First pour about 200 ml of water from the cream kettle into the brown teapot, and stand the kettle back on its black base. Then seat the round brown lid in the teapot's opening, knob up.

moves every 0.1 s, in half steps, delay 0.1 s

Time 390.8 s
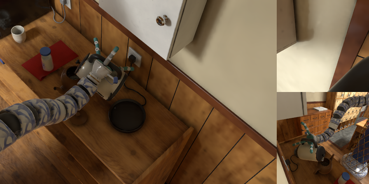C557 R510784484558456568499584555142t500392627i605560618m396560618e441769395

Ri503501492m497501492
Ri503501492m498501492
Ri503501492m498501492
Ri503501492m498501492
Ri503501492m498501492
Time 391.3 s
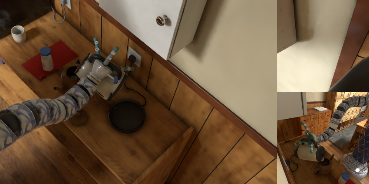C557 R510784484558456568499584555142t500392627i605560618m395560618e441769394

Ri503501492m498501492
Ri503501492m498501492
Ri503501492m498501492
Ri503501492m497501492
Ri503501492m497501492
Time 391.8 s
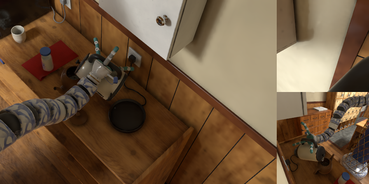C557 R510784484558456568499584555142t500392627i605560618m395560618e441769395

Ri503501492m497501492
Ri503501492m498501492
Ri503501492m498501492
Ri503501492m498501492
Ri503501492m498501492
